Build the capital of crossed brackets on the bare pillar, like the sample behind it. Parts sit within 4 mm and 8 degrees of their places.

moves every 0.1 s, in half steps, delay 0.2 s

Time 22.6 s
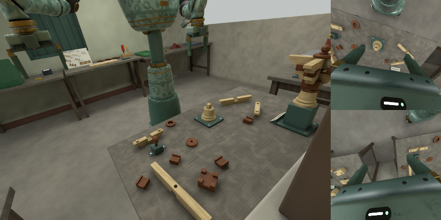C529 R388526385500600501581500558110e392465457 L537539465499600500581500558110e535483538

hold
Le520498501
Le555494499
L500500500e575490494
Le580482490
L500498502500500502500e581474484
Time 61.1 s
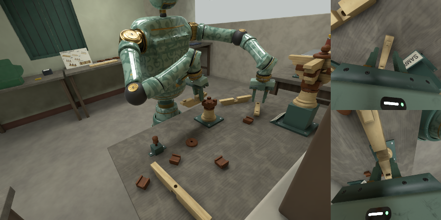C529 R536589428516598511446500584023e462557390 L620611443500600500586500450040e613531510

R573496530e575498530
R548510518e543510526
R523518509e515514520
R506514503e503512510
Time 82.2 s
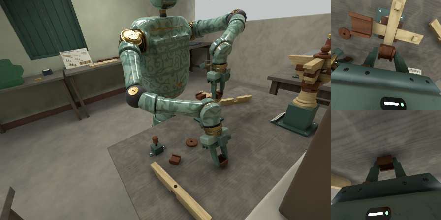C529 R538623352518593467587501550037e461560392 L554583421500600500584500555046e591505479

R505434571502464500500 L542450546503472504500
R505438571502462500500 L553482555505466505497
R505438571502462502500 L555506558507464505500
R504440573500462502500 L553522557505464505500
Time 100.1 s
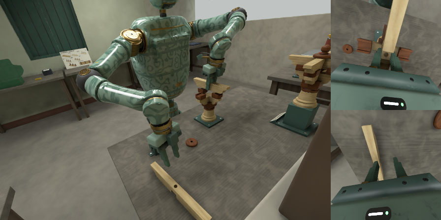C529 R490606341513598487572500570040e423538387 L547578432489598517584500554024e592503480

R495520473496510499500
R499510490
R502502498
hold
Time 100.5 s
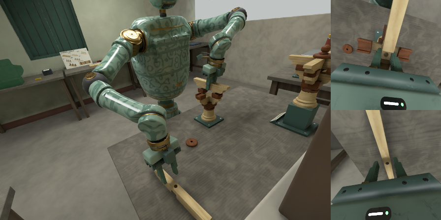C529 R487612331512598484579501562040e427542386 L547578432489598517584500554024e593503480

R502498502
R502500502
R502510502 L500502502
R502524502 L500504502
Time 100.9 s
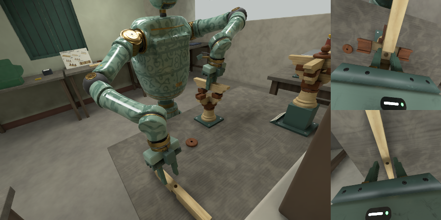C529 R487612331512598483579501562040e428542386 L547578432489598517584500554024e593503480

R500540500 L500506502
R500548500 L498506502
R500542502 L498506502
R500528502 L500508502
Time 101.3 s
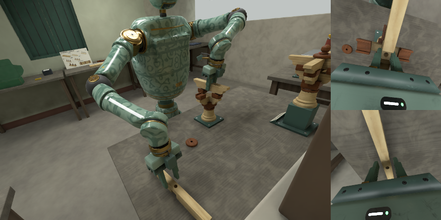C529 R488619331512598484578501562040e429544387 L547579432489598517584500554024e593504480

R500512502 L500508502
L500508500
hold
hold
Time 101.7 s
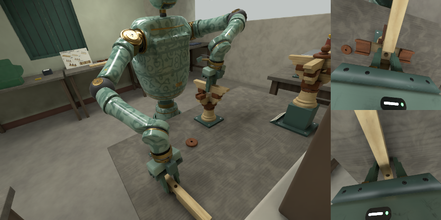C529 R488624331512598484578501562040e431547387 L546581432489598517584500554024e593505480

L500500502
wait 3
R500500500500500500460 L500500502500500500510
L500500502500500500508
hold
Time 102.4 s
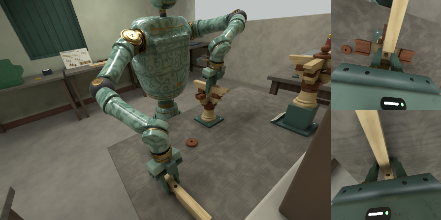C529 R488624331512598483578501562040e431547387 L546582432489598517584500554024e593506480

hold
R501488504 L500490500
R505468511500496500500 L500472500
R515446526500490500500 L500446502
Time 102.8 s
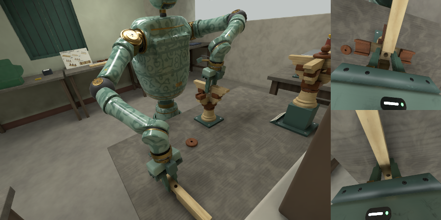C529 R488624331512598484579501562023e431547387 L546582433489598517584500554032e593506480

R528430548500480498500 L501422504500502500500
R536424563500472498500 L508408513500504500500
R541426572500468500500 L515406526500508500500
R544428576502466500500 L524420546500512500508
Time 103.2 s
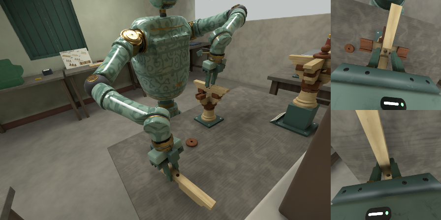C529 R491614337514598484573501568023e427543387 L547571433489598517584500554032e593499481

R546432579502466500500 L538442565502518500500
R548434581500466500500 L546468579502522500514
R548436583500464500500 L549494585502522500500
R548440583502464500500 L551512585502524500509
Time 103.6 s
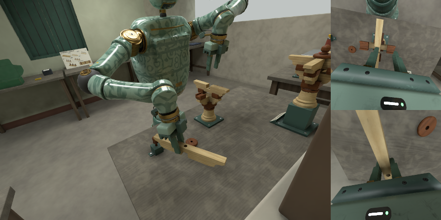C529 R500598353517598488554501584023e424538386 L552554442491598518589500546040e598487492

R550442583502464500500 L551526585502524500500e551530571
R549442585502462500500 L550538583502522500500
R549442587502462500500 L546546579502522500500
R549446585500462500500 L539548570502520500500
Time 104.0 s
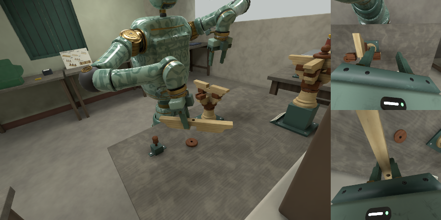C529 R510585370519598493530501595023e428536384 L563555460494598519595500530060e608490508

R549448587500462500500 L533546557500516498500
R549450587502462500500 L523540539500510498500
R549454585502462500500 L513530524502506500500
R549458585500464500500 L504518513
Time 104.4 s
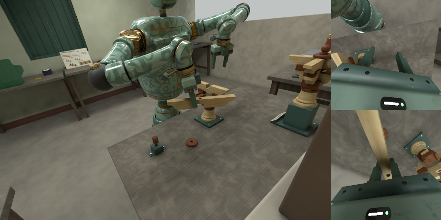C529 R521574389520598499502501600023e439534381 L571565475497598520599500516060e616498522

R547462585500464500500 L501506504
R547468585500462500500
R547478585502462498500
R544494578502466498500e577508514
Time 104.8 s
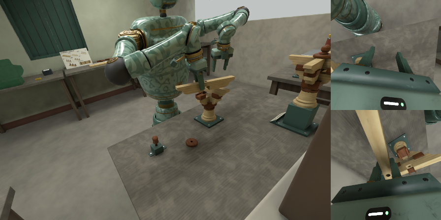C529 R531564408519598504474501597023e456530379 L573570478497598521599500513060e617501524

R538512567500472500500e566524519
R526524548500480500500e544526516
R511528524500490498500e517528510
R503520506e499522504
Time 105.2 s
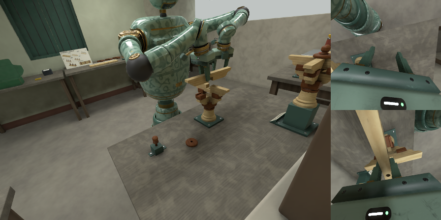C529 R541563425517598510450500587023e474530382 L573570478497598521599500513060e617501524

R500508502
hold
hold
hold
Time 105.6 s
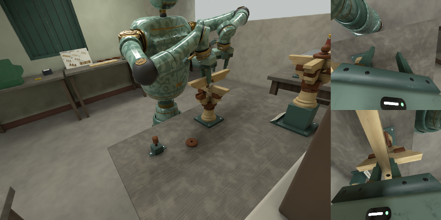C529 R542568428517598510446500584023e476535384 L573570478497598521599500513060e617501524

hold
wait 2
R500504500500498500500
R500508500
R500514502
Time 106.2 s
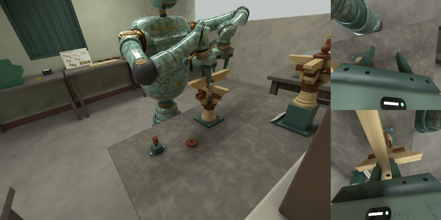C529 R542568428517598510447500585023e476535384 L573570478497598521599500513060e617501524

R500518502
R498520502
R498518502
R500514502
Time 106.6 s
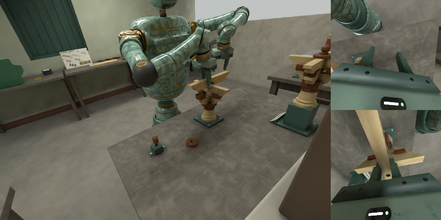C529 R542571428517598511446500584023e475537384 L573570478497598521599500513060e617501524

R500510500
R500510500
R498510502
R500510502
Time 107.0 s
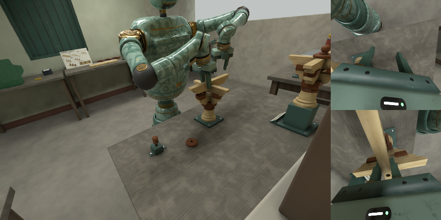C529 R542575428517598510446500584023e475540385 L573570478497598521599500513060e617501524

R500510500
R500510500
R498510500
R500508502
